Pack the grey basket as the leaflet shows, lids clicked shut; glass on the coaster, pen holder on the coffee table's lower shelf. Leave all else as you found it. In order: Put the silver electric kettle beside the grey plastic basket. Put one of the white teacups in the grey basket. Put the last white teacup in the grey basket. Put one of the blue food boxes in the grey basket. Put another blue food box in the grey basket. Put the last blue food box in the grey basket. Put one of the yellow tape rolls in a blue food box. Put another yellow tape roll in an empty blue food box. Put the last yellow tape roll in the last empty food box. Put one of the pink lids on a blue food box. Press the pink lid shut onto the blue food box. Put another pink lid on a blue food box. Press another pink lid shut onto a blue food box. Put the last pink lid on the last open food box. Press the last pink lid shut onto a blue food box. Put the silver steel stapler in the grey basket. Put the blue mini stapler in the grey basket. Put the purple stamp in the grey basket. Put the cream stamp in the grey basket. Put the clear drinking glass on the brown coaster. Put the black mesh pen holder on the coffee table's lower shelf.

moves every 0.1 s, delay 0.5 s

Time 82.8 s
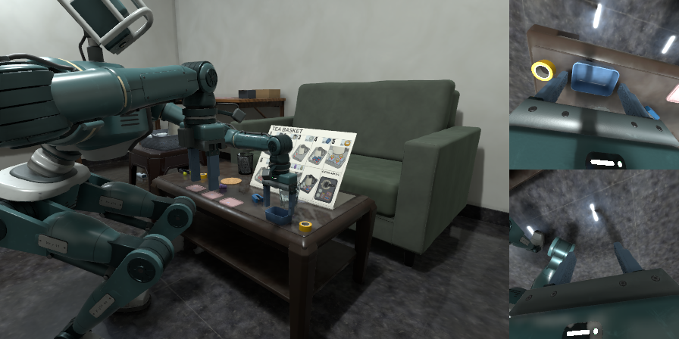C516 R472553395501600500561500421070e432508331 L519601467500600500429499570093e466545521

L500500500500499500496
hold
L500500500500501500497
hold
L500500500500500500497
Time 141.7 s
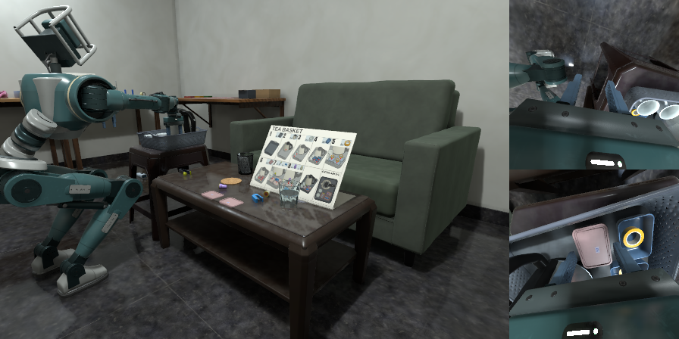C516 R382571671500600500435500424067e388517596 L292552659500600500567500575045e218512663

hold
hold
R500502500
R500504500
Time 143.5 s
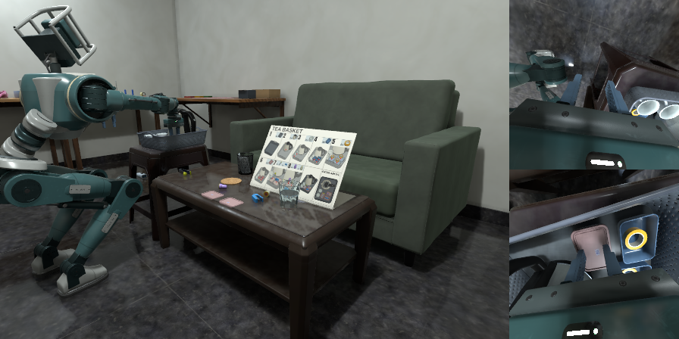C516 R382574671500600500434501425032e388518596 L292552659500600500567500575045e218512663

R500502499
R500500500
R500498500
R500495500
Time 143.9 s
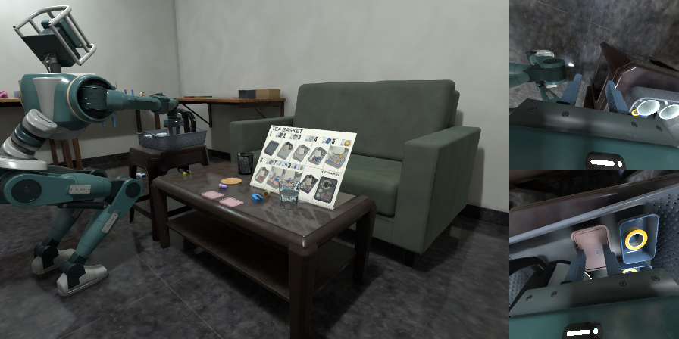C516 R382574671500600500434500425032e387518596 L292552659500600500567500575045e218512663

R500494500
hold
hold
R501489499
R502477497
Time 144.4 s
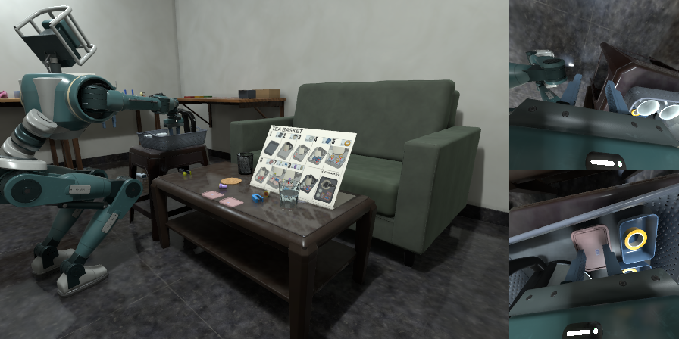C516 R382574671500600500434500425032e387518596 L292553659500600500567500575045e218512663

R505466490
R510461480499499500540
R518466466499500501500
R525477455
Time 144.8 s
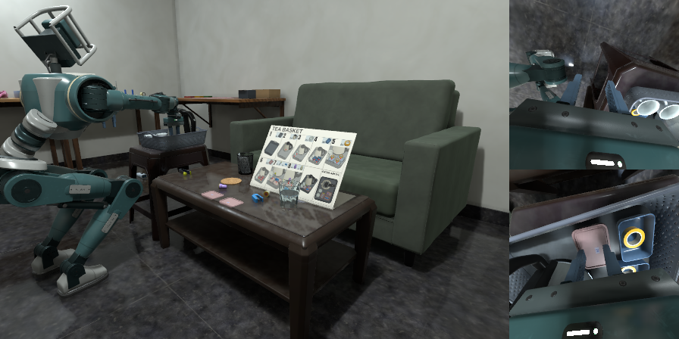C516 R382572671500600500434500425032e388517596 L292552659500600500567500575045e218512663

R528491448
R528500446
R528508445
R528512446500501500500
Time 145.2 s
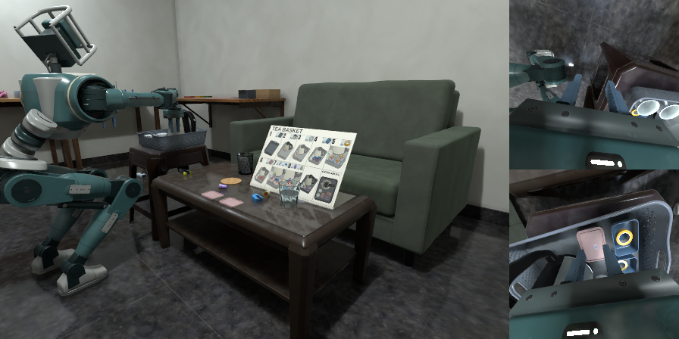C516 R384559666500600500434500424033e394511592 L292552659500600500567500575045e218512663

R528516447
R528518447499501501500
R527519447
R527519448499501500500
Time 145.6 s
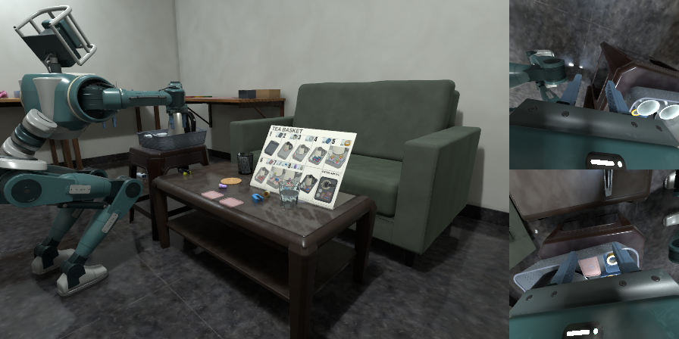C516 R396553644500600500434500425069e412510572 L292552659500600500567500575045e218512663

R527520448
R527520448500501500500
R527520449
R527520449499501500500
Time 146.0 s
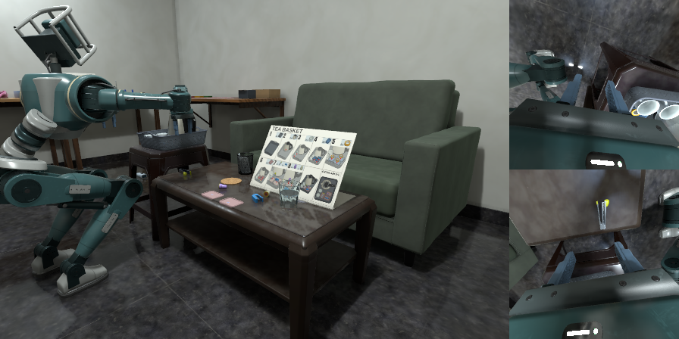C516 R408559621500600500433500426072e423514548 L292552659500600500567500575045e218512663

R527520449
R527520449500501500500
R527520449500501500500
R527521449
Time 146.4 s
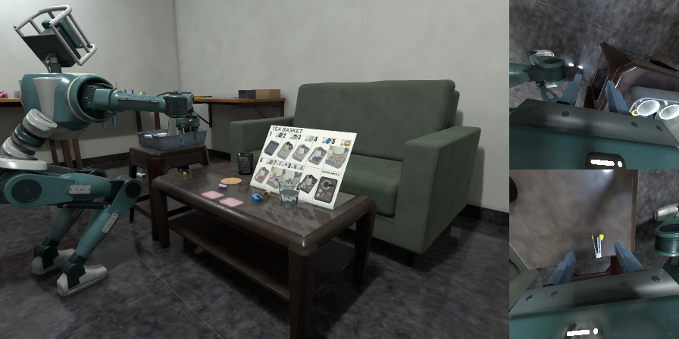C516 R420567597500600500432500427072e424516523 L292552659500600500567500575045e218512663

R526522449499501500500
R526523449
R526524451500501500500
R525526452
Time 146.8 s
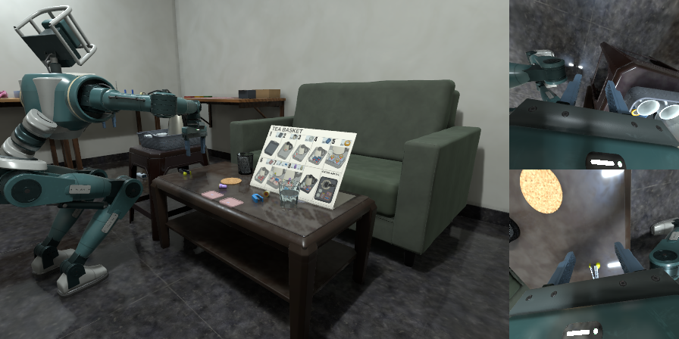C516 R432576575500600500431500427072e419514501 L292552659500600500567500575045e218512663

R522527457
R518527465
R512524477
R506519488
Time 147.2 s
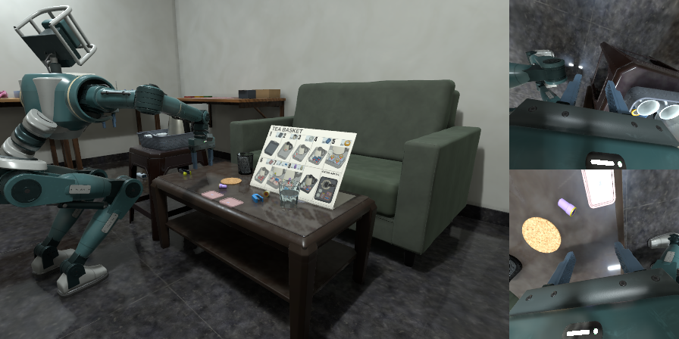C516 R444586552500600499430499428072e413510488 L292552659500600500567500575045e218512663

R503510496
hold
hold
hold
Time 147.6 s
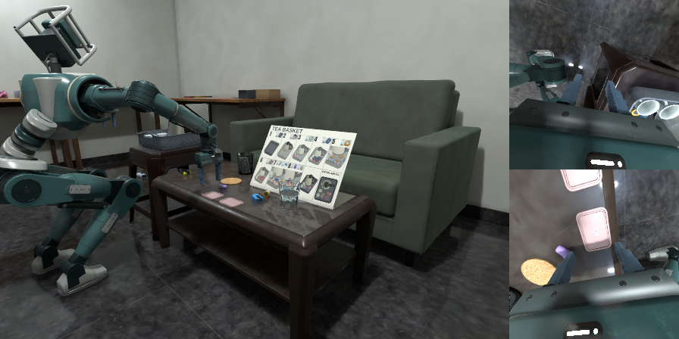C516 R453598533500600500430499429072e410507484 L292552659500600500567500575045e218512663

R500500500
hold
R499502500500501500500
R499504500
R499506500
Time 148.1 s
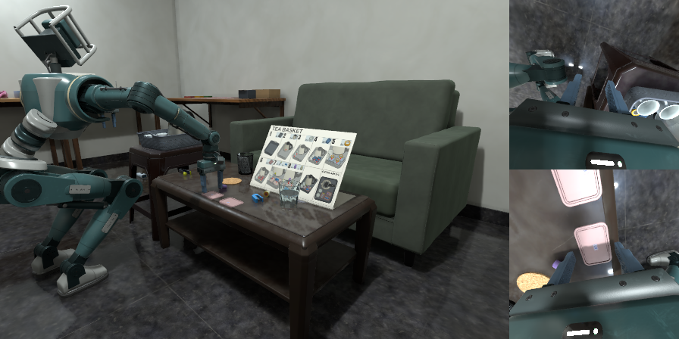C516 R455603530500600500430499429072e411508485 L292552659500600500567500575045e218512663

R500506500
R500505500
R499505500
R499505500
R500505500
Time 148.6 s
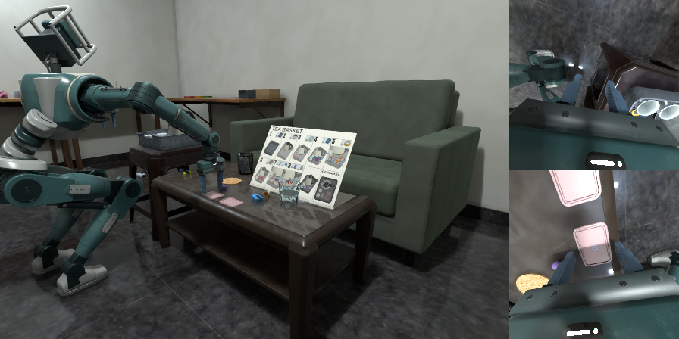C516 R455604530500600500429500429072e411508485 L292552659500600500567500575045e218512663

R500504499
R500503500
R500502500
R500502500
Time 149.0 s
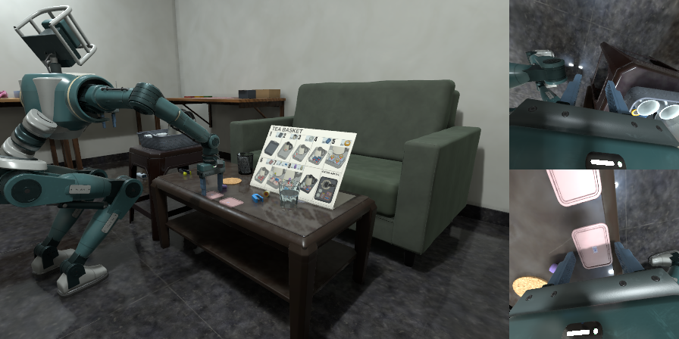C516 R455606530500600500429500429072e411509486 L292552659500600500567500575045e218512663

R500503500
R500500500
hold
hold
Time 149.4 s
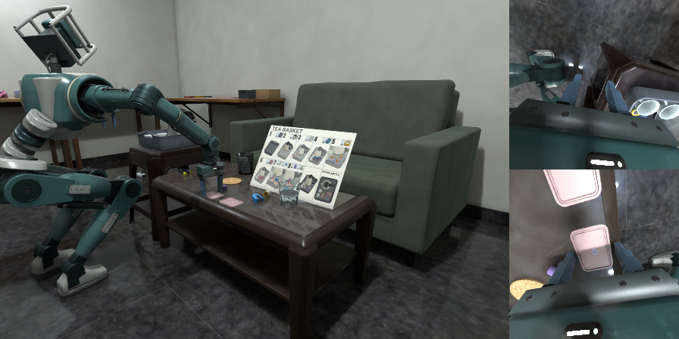C516 R455608530500600500429499429072e412510486 L292552659500600500567500575045e218512663

hold
hold
hold
R500501501500500500497
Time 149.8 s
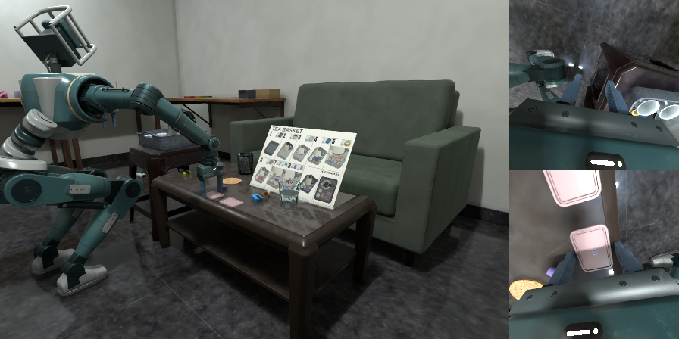C516 R455608530500600500429500429072e412510486 L292553659500600500567500575045e218512663

R500502501
hold
R500502500
hold
R499502500500500501497
hold
R499502499500500500497
hold
R499501499499500501497
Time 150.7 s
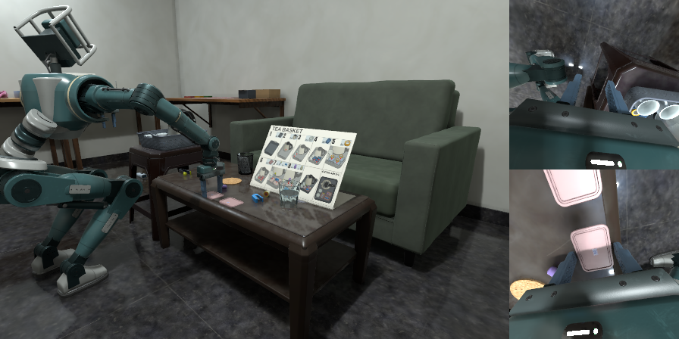C516 R455608530500600500429500429069e412510487 L292553659500600500567500575045e218512663

hold
R499502499
R499500499
R499491499
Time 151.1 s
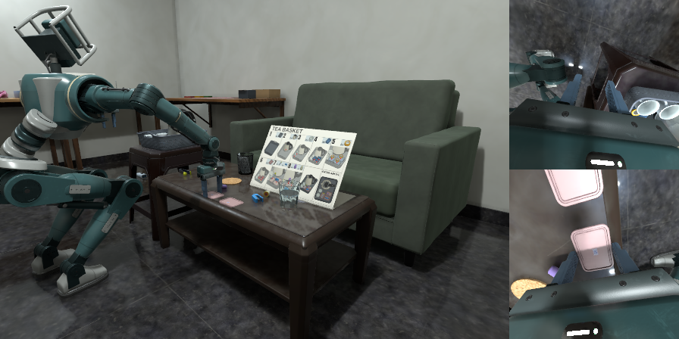C516 R455608530501600501429501429064e412510487 L292553659500600500567500575045e218512663

R498480502
R493469510500500500497
R486463520
R479462530
R472465540
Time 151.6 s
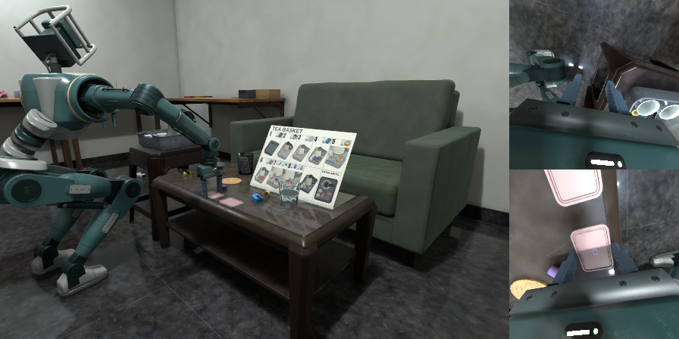C516 R455608530500600500429500429062e412510487 L292553659500600500567500575045e218512663

R468469545500499500500
R467473547
R465476548500499501500
R465478549500499501500
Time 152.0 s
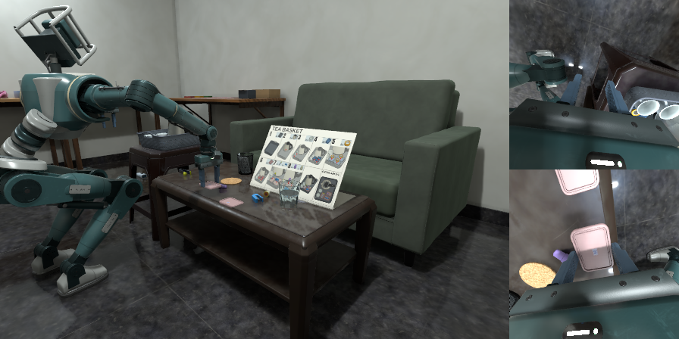C516 R451596534500600500429500429062e409506483 L292552659500600500567500575045e218512663

R465479549500498501500
R465480549
R464481549500499500500e517513545
R464482549500499500500e515510553
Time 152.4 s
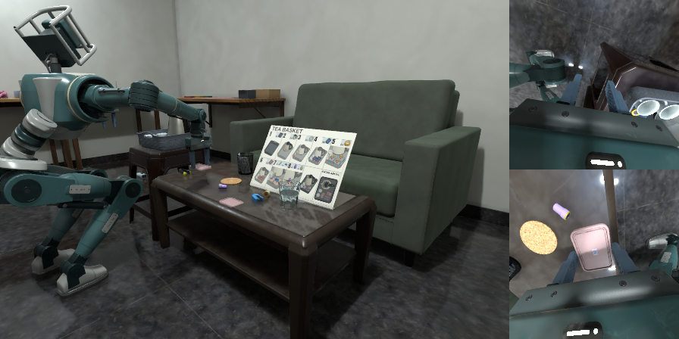C516 R438582553500600500430500429062e412508486 L292552659500600500567500575045e218512663

R464482550500498500500e512508557
R465482550
R465482550501499501500
R464482550501498501500
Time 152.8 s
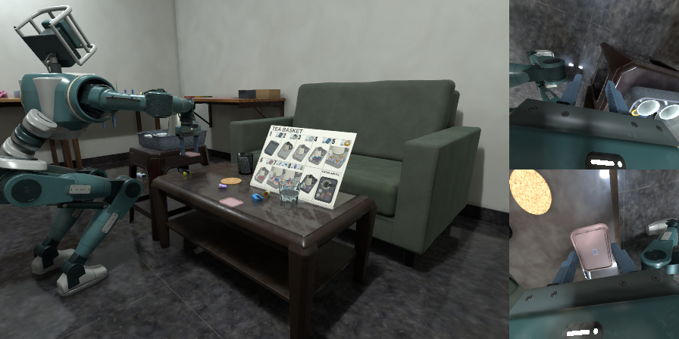C516 R422572575500600500431499427062e419515501 L292552659500600500567500575045e218512663

R464482549500498500500
R463483550e487487562
R464484550500499500500e483480558
R464484550501498500500
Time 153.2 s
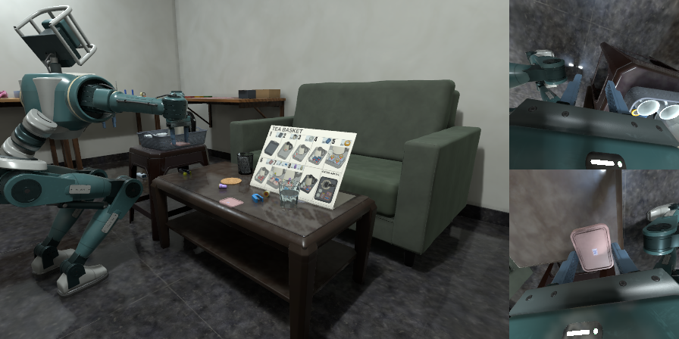C516 R407564597500600499433500426062e424519526 L292552659500600500567500575045e218512663

R463486550e473481553
R463488551501499500500e468479549
R464491552501499500500e462486548
R464497551e457493545
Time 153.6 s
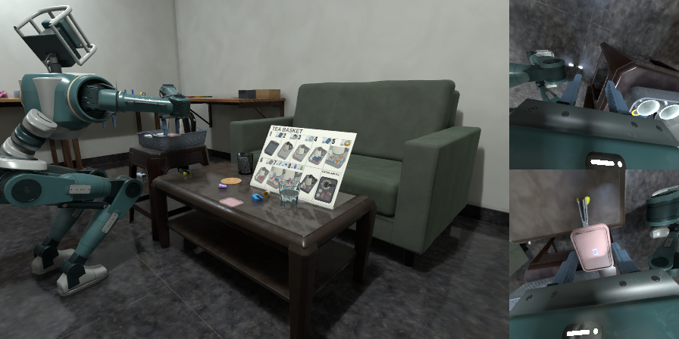C516 R390556619500600499434499425062e421517553 L292553659500600500567500575045e218512663

R467506546e458497537
R473514538501499500500e463503528
R483520524
R493521512
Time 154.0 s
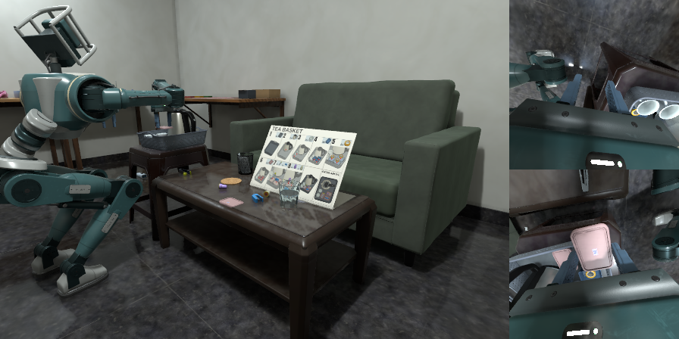C516 R374549642500600499436499423062e409508577 L292552659500600500567500575045e218512663

R499512505
hold
hold
hold
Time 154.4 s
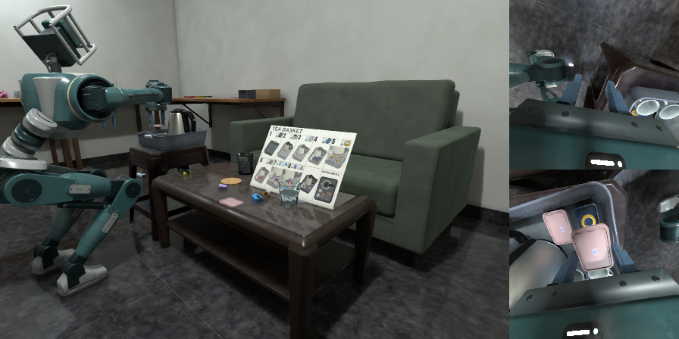C516 R360551662500600499437499423062e390506594 L292552659500600500567500575045e218512663

R505506495
R510512491
R514516489
R514517488
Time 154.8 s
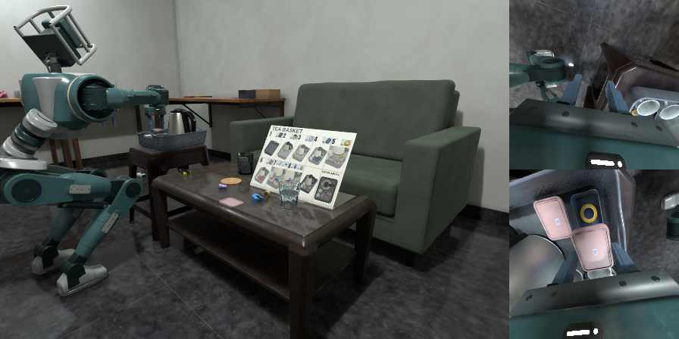C516 R358557665500600500437500422062e387509596 L292552659500600500567500575045e218512663

R513518489
R510518492
R505517495
R501514498
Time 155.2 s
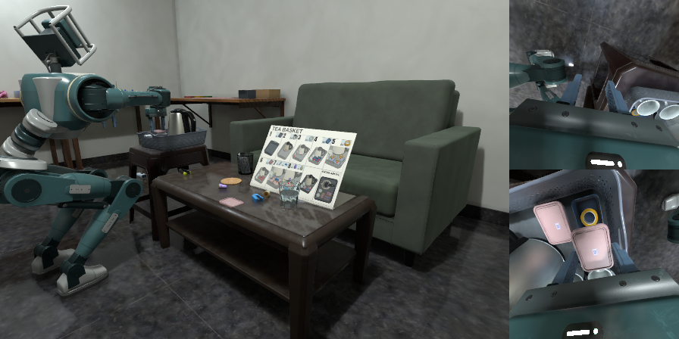C516 R360559663500600500437500422062e390511595 L292552659500600500567500575045e218512663

R501508500
R501503500
hold
hold
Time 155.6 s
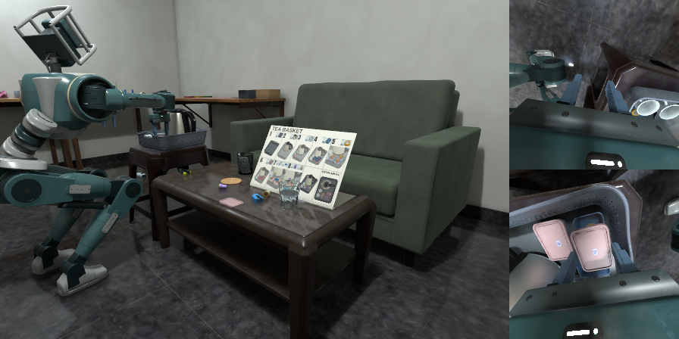C516 R366567658500600500437500422062e396515590 L292552659500600500567500575045e218512663

R500500500500500500490
R501501499500500500490
R503502498500500500490
R504502498
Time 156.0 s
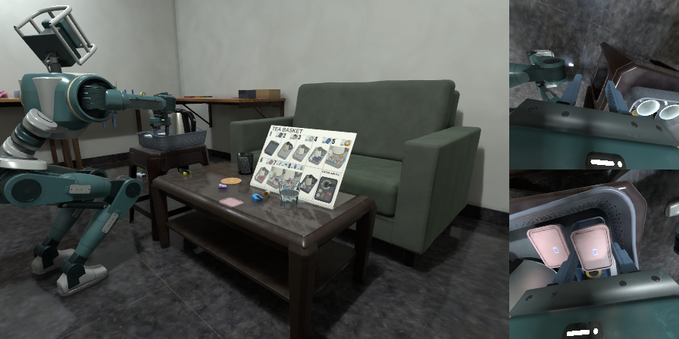C516 R366571658500600500437500422062e396517589 L292552659500600500567500575045e218512663

R503503498
R502503498
R502503498
R502504499
R501505499500499500510
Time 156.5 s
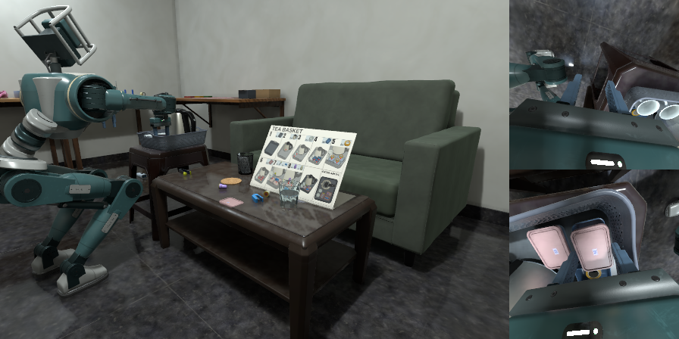C516 R367572657500600500437500422061e397517589 L292552659500600500567500575045e218512663

R500503499500500500506
R500501500
R500500500500500500500
hold
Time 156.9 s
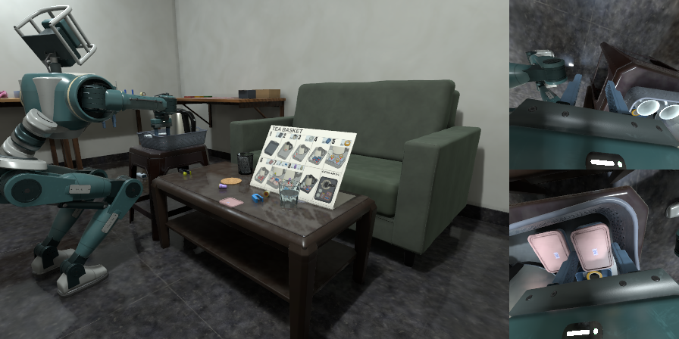C516 R368573657500600500437500422061e398518588 L292552659500600500567500575045e218512663

R500498500
R501496500
R501496500
R500496500
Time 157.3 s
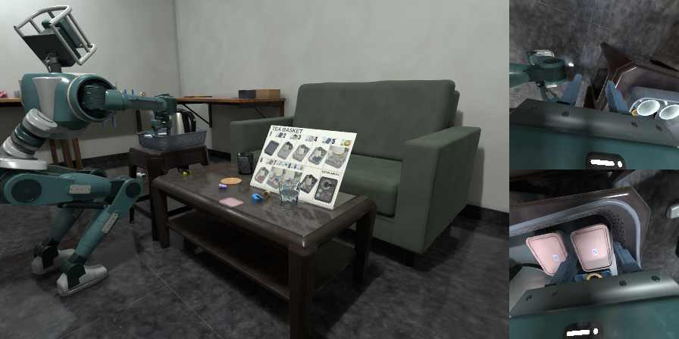C516 R368574656500600500437500422067e398519588 L292552659500600500567500575045e218512663

R500496500
R500496500
hold
hold
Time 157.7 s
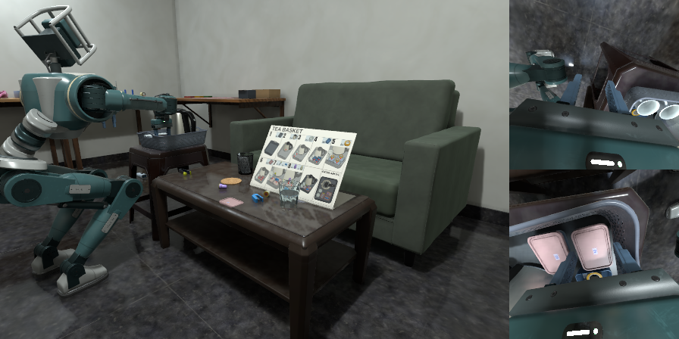C516 R368573656500600500437500422067e398518588 L292552659500600500567500575045e218512663

R501500500500500500465
hold
hold
hold
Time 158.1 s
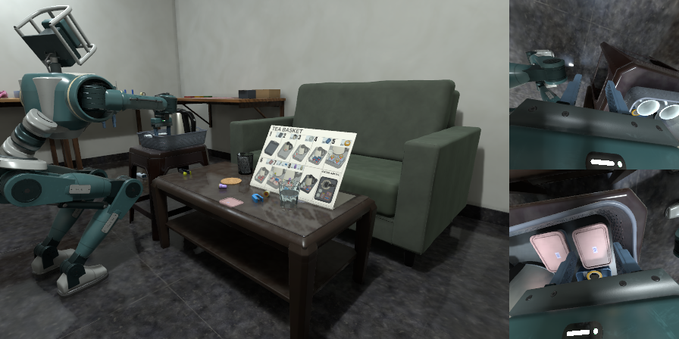C516 R368572656500600500437500422067e398517588 L292552659500600500567500575045e218512663

hold
hold
hold
R500502500
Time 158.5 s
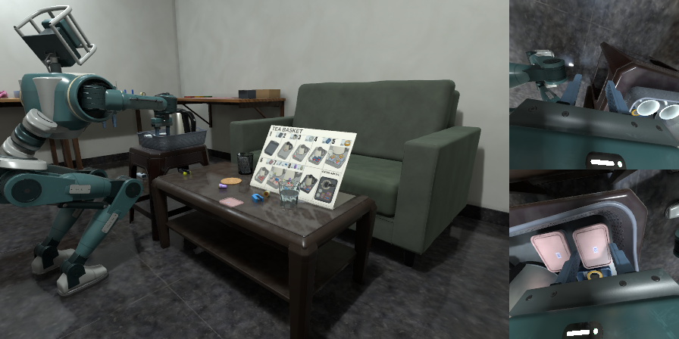C516 R368571656500600500437500422050e399517588 L292552659500600500567500575045e218512663

R500504500
R500505500
R499505500
R499505500
R500505500
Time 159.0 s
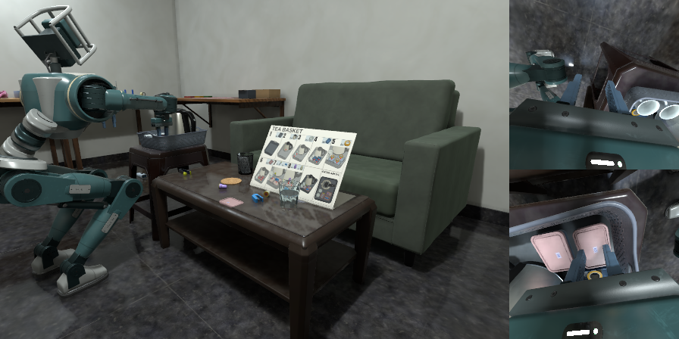C516 R369571656500600500437500422032e399517588 L292552659500600500567500575045e218512663

R500506500
R500508499
R500510499
R500512499
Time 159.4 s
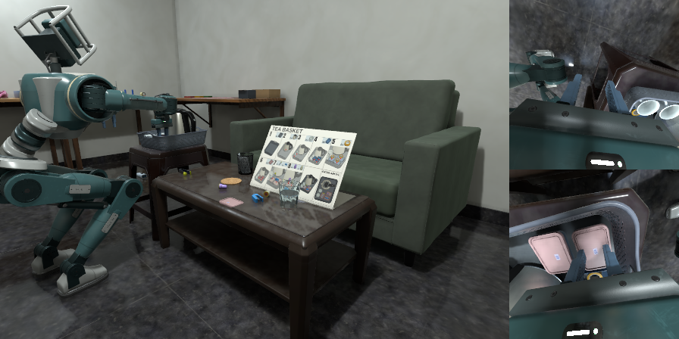C516 R368573656500600500437500422032e398518588 L292552659500600500567500575045e218512663

R500513499
R500514499
R500512499
R500510499
R500507499
